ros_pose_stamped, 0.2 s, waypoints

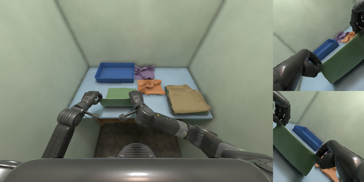R 400 32 151, 45 14 -88, 85 25 48, 0, tips 16 45 121, 19 61 126, 4 59 126, -13 52 122, -27 53 110. L 399 247 151, 46 -8 -88, -87 15 -47, 0, tips 18 -46 122, 21 -59 126, 4 -56 126, -13 -49 122, -27 -52 110. Base. Head 0 52. Camera 65 1 665, 62 0 -79, 0 -100 0
right_pose: {position: {x: 0.4002, y: 0.0319, z: 0.1513}, orientation: {x: 0.582, y: 0.776, z: 0.198, w: 0.145}}
right_gripper: {position: 0.0000}
right_thumb: {thumb_x: 0.0161, thumb_y: 0.0455, thumb_z: 0.1212}
right_index: {index_x: 0.0191, index_y: 0.0614, index_z: 0.1262}
right_middle: {middle_x: 0.0041, middle_y: 0.0587, middle_z: 0.1256}
right_ring: {ring_x: -0.0125, ring_y: 0.0521, ring_z: 0.1219}
right_little: {little_x: -0.0272, little_y: 0.0533, little_z: 0.1095}
left_pose: {position: {x: 0.3985, y: 0.2466, z: 0.1514}, orientation: {x: -0.625, y: 0.743, z: -0.184, w: 0.155}}
left_gripper: {position: 0.0000}
left_thumb: {thumb_x: 0.0178, thumb_y: -0.0455, thumb_z: 0.1219}
left_index: {index_x: 0.0213, index_y: -0.0587, index_z: 0.1262}
left_middle: {middle_x: 0.0041, middle_y: -0.0558, middle_z: 0.1257}
left_ring: {ring_x: -0.0126, ring_y: -0.0495, ring_z: 0.1219}
left_little: {little_x: -0.0272, little_y: -0.0518, little_z: 0.1095}
base: {forward: 0.0000, left: 0.0000, turn_left: 0.000}
head: {pan: 0.000, tilt: 0.906}

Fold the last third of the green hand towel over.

right_pose: {position: {x: 0.3943, y: 0.0316, z: 0.1458}, orientation: {x: 0.583, y: 0.776, z: 0.194, w: 0.143}}
right_thumb: {thumb_x: 0.0188, thumb_y: 0.0685, thumb_z: 0.1089}
right_index: {index_x: 0.0198, index_y: 0.0399, index_z: 0.1176}
right_middle: {middle_x: 0.0047, middle_y: 0.0478, middle_z: 0.1206}
right_ring: {ring_x: -0.0125, ring_y: 0.0529, ring_z: 0.1219}
right_little: {little_x: -0.0271, little_y: 0.0532, little_z: 0.1095}
left_pose: {position: {x: 0.3932, y: 0.2468, z: 0.1449}, orientation: {x: -0.625, y: 0.743, z: -0.181, w: 0.154}}
left_thumb: {thumb_x: 0.0189, thumb_y: -0.0693, thumb_z: 0.1086}
left_index: {index_x: 0.0199, index_y: -0.0383, index_z: 0.1178}
left_middle: {middle_x: 0.0048, middle_y: -0.0458, middle_z: 0.1209}
left_ring: {ring_x: -0.0126, ring_y: -0.0503, ring_z: 0.1219}
left_little: {little_x: -0.0272, little_y: -0.0517, little_z: 0.1095}
base: {forward: -0.0001, left: -0.0007, turn_left: 0.000}
